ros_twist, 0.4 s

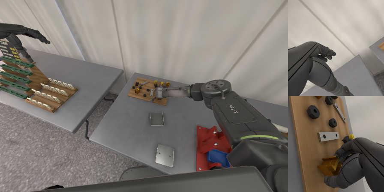R 637 -179 775, 7 -34 -94, 98 20 0, 39, tips 13 13 104, 17 65 105, 3 65 105, -10 66 103, -23 67 92. L 543 361 1228, 27 -10 -96, -90 32 -29, 81, tips 13 10 103, 18 -89 104, 3 -90 105, -11 -90 102, -24 -88 86. Base. Camera 131 -6 1405, 64 -6 -77, -9 -100 0

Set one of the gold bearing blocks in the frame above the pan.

right_twist: {linear: {x: -0.001, y: 0.000, z: -0.008}, angular: {x: 0.00, y: 0.01, z: 0.00}}
right_gripper: {position: 0.036}
right_thumb: {thumb_x: -0.001, thumb_y: 0.004, thumb_z: 0.000}
right_index: {index_x: 0.000, index_y: -0.007, index_z: 0.000}
right_middle: {middle_x: 0.000, middle_y: -0.006, middle_z: 0.001}
right_ring: {ring_x: 0.000, ring_y: -0.009, ring_z: 0.000}
right_little: {little_x: 0.000, little_y: -0.009, little_z: 0.000}
left_twist: {linear: {x: 0.000, y: 0.000, z: 0.000}, angular: {x: 0.00, y: 0.00, z: 0.00}}
left_gripper: {position: 0.081}
left_thumb: {thumb_x: 0.000, thumb_y: 0.000, thumb_z: 0.000}
left_index: {index_x: 0.000, index_y: 0.000, index_z: 0.000}
left_middle: {middle_x: 0.000, middle_y: 0.000, middle_z: 0.000}
left_ring: {ring_x: 0.000, ring_y: 0.000, ring_z: 0.000}
left_little: {little_x: 0.000, little_y: 0.000, little_z: 0.000}
cmd_vel: {linear: {x: 0.000, y: 0.000}, angular: {z: 0.000}}
